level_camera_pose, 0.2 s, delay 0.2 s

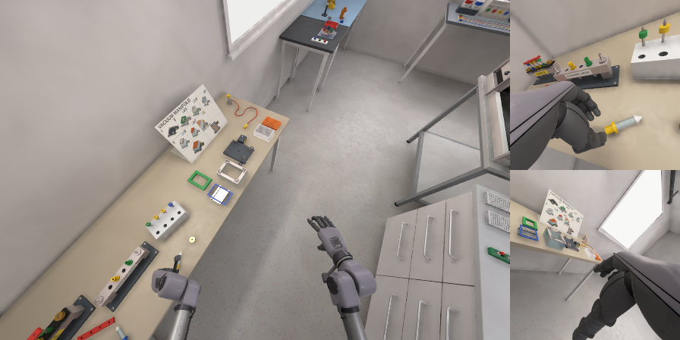R 255 759 101, -9 94 33, -25 -34 91, 96, tips 15 -12 123, 26 105 124, 5 106 125, -16 106 122, -40 102 103. L -378 897 -43, 5 99 13, 100 -6 7, 29, tips 15 -25 124, 22 -69 125, 5 -69 125, -11 -40 66, -27 -38 59. Base. Head 0 62. Camera 968, 0 88 47, 100 0 0
R564690275491594533475466591096t500500500i500500500m500500500r500500500l500500500 L405724239505599513600494507029t500500500i500500500m500500500r500500500l500500500 B500500500 E500500

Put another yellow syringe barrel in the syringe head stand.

L405724239496595530597497523029t500499500l500500499
